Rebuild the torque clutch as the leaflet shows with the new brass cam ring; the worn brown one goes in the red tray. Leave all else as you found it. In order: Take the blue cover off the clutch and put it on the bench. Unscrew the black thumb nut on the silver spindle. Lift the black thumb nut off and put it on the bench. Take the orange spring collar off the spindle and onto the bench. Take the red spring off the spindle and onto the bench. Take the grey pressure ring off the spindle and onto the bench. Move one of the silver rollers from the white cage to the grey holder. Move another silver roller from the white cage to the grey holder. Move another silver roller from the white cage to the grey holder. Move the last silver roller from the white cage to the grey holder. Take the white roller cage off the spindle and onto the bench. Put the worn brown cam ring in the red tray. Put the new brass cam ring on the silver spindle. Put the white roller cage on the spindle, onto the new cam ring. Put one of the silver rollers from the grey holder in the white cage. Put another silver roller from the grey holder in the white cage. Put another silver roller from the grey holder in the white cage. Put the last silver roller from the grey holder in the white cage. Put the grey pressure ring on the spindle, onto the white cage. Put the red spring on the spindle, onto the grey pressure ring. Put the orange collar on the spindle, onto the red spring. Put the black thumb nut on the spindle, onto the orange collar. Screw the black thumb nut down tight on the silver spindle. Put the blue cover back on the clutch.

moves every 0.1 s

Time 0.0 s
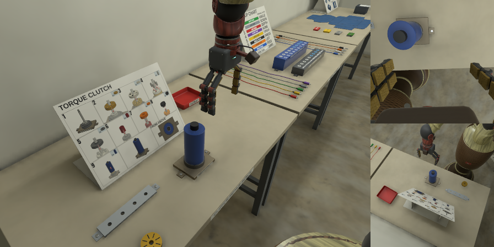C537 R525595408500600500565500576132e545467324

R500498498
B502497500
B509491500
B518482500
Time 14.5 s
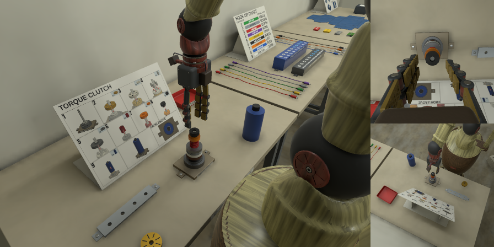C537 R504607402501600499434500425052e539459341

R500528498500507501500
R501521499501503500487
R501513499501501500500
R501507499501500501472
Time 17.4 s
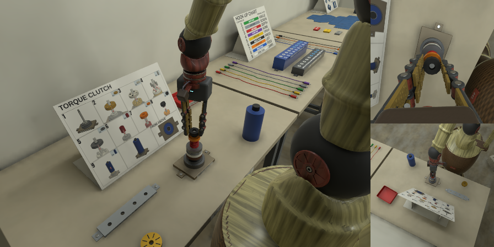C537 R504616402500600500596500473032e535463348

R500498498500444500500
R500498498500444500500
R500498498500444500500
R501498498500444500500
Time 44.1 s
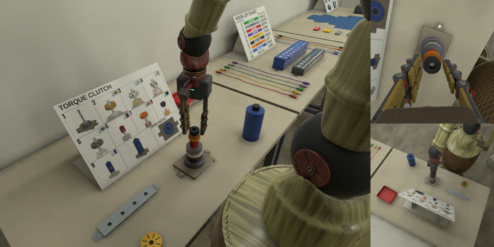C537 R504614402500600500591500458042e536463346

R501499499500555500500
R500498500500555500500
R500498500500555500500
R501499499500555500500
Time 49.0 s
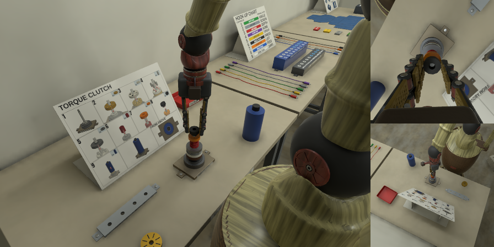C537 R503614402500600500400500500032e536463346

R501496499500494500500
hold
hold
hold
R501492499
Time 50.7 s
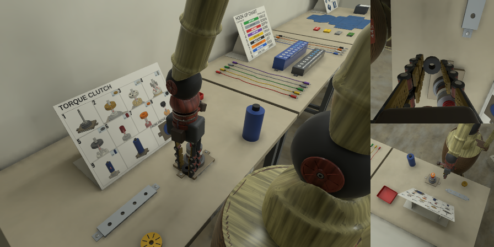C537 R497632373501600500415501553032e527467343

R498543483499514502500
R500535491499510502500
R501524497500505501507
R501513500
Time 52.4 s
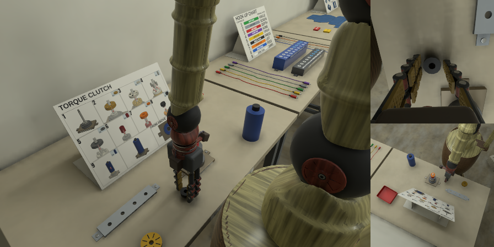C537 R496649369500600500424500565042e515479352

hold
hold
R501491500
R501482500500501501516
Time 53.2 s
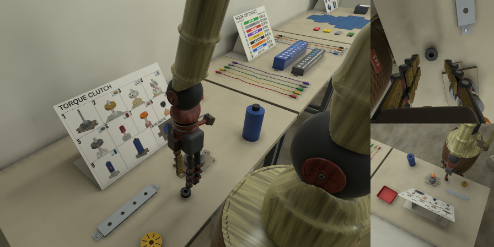C537 R497630369499600500440499580052e526467341

R503451509500533499500
R504453514499535499500
R505456522499536500500
R507461529499536500500
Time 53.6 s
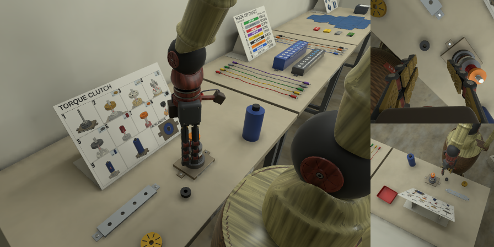C537 R498611376499600500486499599058e539459331

R509469537500536499500
R510479542500536499500
R510492545500536499500
R510505544500535499500
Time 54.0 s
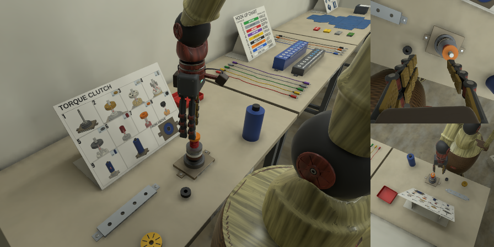C537 R502605393499600500537500593058e541457334

R509520535500531499500
R507531523501526500500
R505531511501516500500
R503524503501508500487
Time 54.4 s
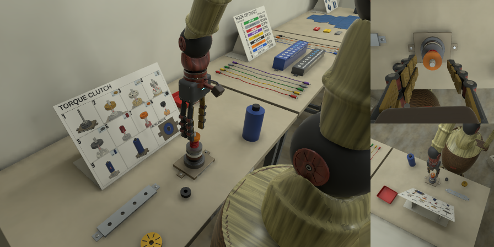C537 R504617402500600499564501577058e535463348

R501514500
R501508499501500500472
R500503499
hold
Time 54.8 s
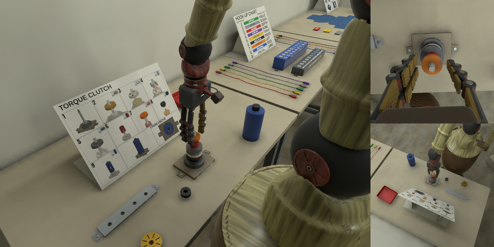C537 R504620402500600500565500576054e534465351

hold
hold
hold
hold
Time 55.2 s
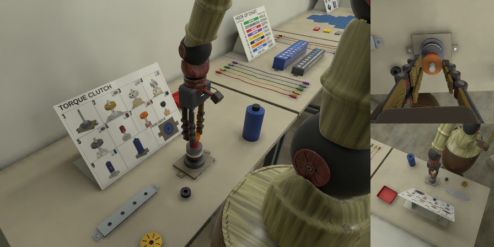C537 R504620402500600500565500576038e534465351

hold
hold
hold
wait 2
R501492500
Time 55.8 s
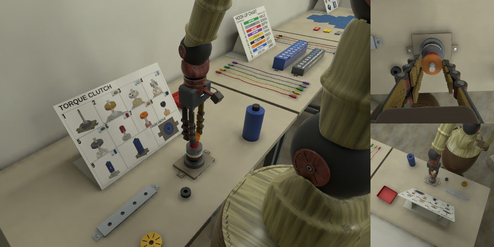C537 R504620402500600500565500576038e534465351

R501484500
R501472499
R502466500
R505471504
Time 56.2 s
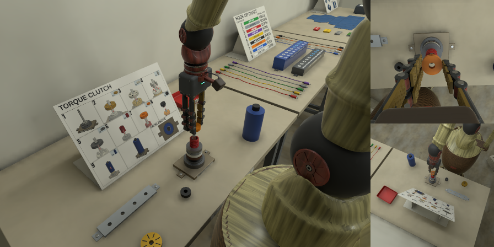C537 R504609403499600501565500576038e538461344

R509483509
R517500519
R524513528
R529525532
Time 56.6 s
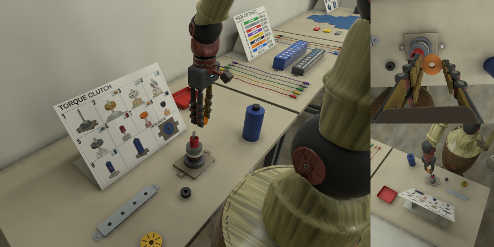C537 R511611411499600499565501576038e539461348

R530530532
R530535530
R528537529
R525540527
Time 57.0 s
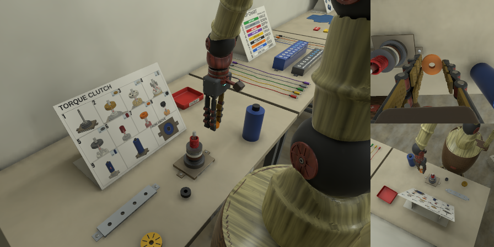C537 R523626425499600499565501576038e540470365

R523542524
R518545518
R513544512
R507536505
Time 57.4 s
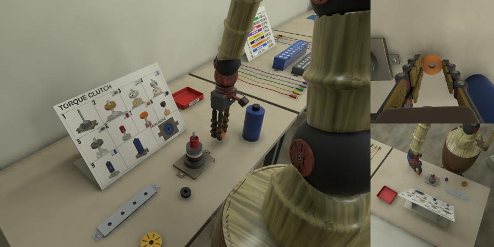C537 R530645432500600499565501576038e541483381

R502524501502500499507
R500513498
R500507498501500500515
R500502499500500500510
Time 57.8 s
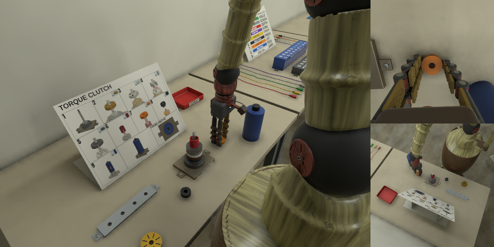C537 R530651432500600500565500576045e540488386

hold
hold
hold
hold
hold
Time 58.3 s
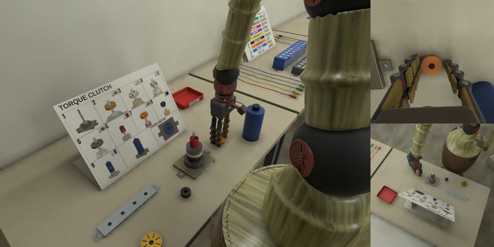C537 R530651433500600500565500576048e540489386

hold
hold
hold
R499498498
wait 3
R500492499
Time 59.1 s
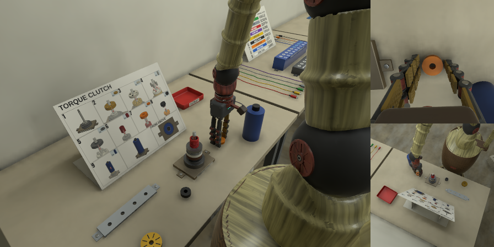C537 R530651432500600500565500576048e540488386

R500484498500500500504
R496471494
R491461488
R486454483
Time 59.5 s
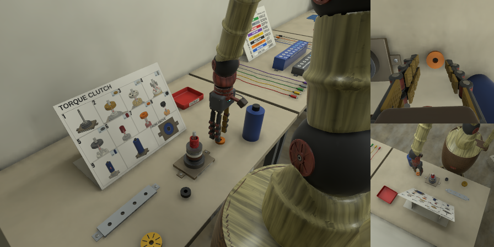C537 R528640430500600500565499576052e540481378

R483452479500500500497
R481452477
R480454476
R479455476
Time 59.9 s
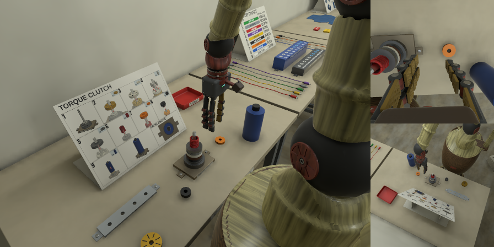C537 R520621421501600501565499576052e540468361

R478456474
R476459472499500501500
R475464471
R477477473
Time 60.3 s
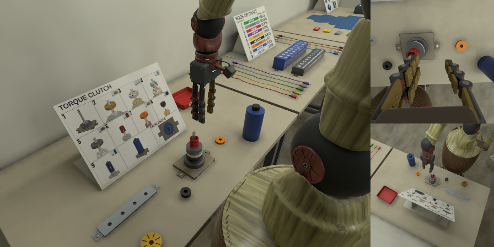C537 R511604410500600501565499576049e541460344

R481492477
R486513482
R490529489
R495542493
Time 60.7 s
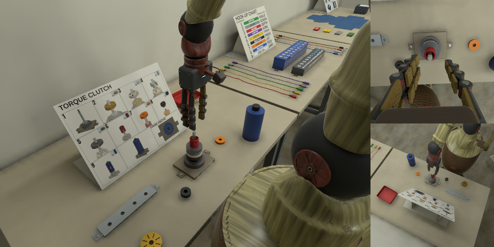C537 R504608403500600501565499576049e538460343

R499545497
R501537498
R502525499500500501487
R502513499
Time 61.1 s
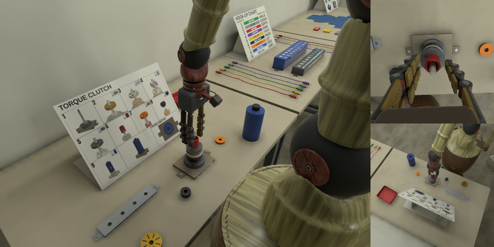C537 R503624402500600500565500576049e532467353

R501507498
R500502499
hold
hold
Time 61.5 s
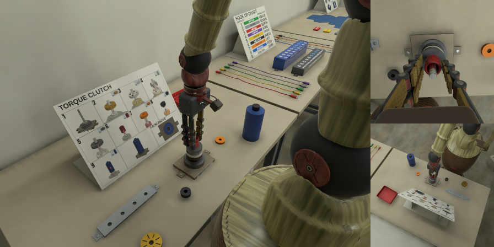C537 R503626402500600500565500576036e531468355

R501498500500500500485
hold
hold
hold
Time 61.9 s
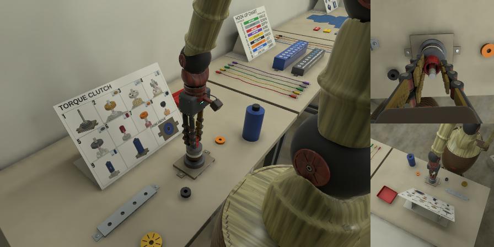C537 R504626402500600500565500576030e531468355

hold
hold
hold
hold
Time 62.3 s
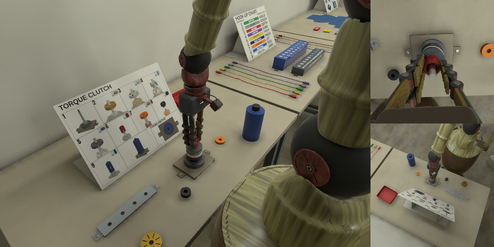C537 R504626402500600500565500576029e531468355

R500492499
R500483499
R501471499
R501462499
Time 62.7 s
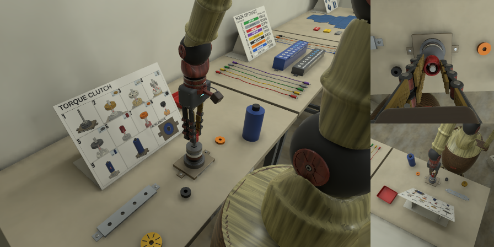C537 R503618402500600500565500576029e534465350

R500458499
R499461500
R494474501
R487489501
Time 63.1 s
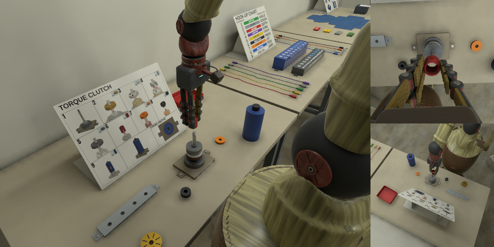C537 R502605402500600500565500576029e539459341

R479510502
R474526503
R471539503
R470544503
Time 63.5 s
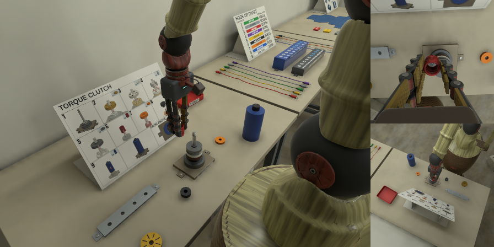C537 R490617404501600499565500576029e530465350

R472547502
R473547502
R475547501
R477544501
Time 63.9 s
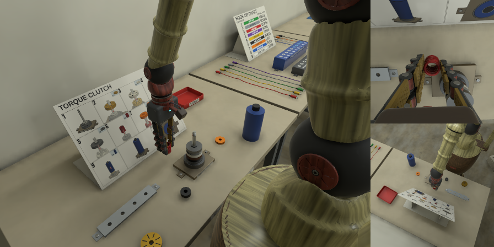C537 R478638405501600500565500576029e515477362

R485535501
R492524500501500501507
R498514500
R501507499500500501514
